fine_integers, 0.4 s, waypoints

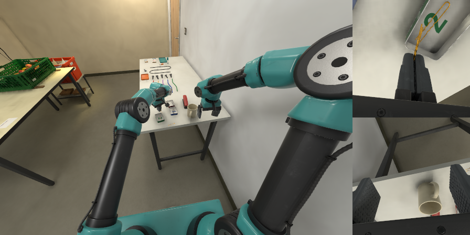R 527 -270 216, 0 0 -100, 0 100 0, 94. L 803 20 58, 0 1 -100, -52 86 0, 1. Camera 51 -12 685, 71 -10 -70, -15 -99 0
52679,-26957,21614,-2,31416,9,9400,80332,2037,5807,-8446,30210,94,69

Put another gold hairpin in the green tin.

52691,-26947,21604,-2,31414,1,9400,74053,1781,5610,-4689,31108,-18,0
